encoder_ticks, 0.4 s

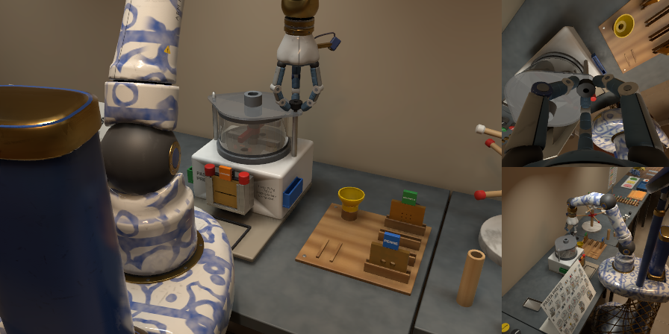R joints -2 22 -29 99 12 63 138, 478 -161 264, 0 1 -100, -98 -18 0, 26, tips 0 -19 147, 18 11 147, -19 12 147. Torso joints 573. Base. Camera -509 -299 654, 85 21 -48, 23 -97 -2
2030,2297,1717,3171,2187,2764,3620,26,0,-19,147,18,11,147,-19,12,147,573,0,0,2048

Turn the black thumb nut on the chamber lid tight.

2109,2281,1823,3170,2137,2759,3081,9,0,-9,142,6,3,140,-5,4,140,573,0,0,2048
